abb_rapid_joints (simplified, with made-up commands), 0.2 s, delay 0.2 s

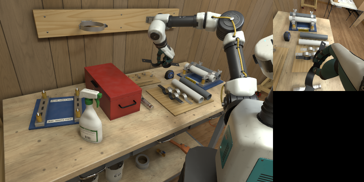R joints -9 135 85 -74 99 -22, 374 -517 271, 27 -26 -93, -89 -44 -13, 12, tips 15 32 125, 24 59 126, 6 60 125, -10 42 56, -22 42 51. Torso joints 311. Base. Camera 269 445 666, 20 -82 -53, -96 -28 8
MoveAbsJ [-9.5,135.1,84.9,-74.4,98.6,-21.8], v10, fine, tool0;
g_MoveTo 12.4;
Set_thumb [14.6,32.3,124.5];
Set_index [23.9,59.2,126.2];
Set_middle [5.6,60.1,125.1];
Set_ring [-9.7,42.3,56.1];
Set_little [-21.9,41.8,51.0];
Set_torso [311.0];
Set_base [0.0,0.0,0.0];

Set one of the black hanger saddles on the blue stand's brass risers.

MoveAbsJ [-10.2,135.8,84.4,-73.7,98.3,-21.9], v300, fine, tool0;
g_MoveTo 0.0;
Set_thumb [16.9,50.7,118.6];
Set_index [22.0,49.0,122.8];
Set_middle [5.4,53.4,122.1];
Set_ring [-10.7,43.3,56.0];
Set_little [-21.6,41.8,50.9];
Set_base [29.3,4.1,4.2];
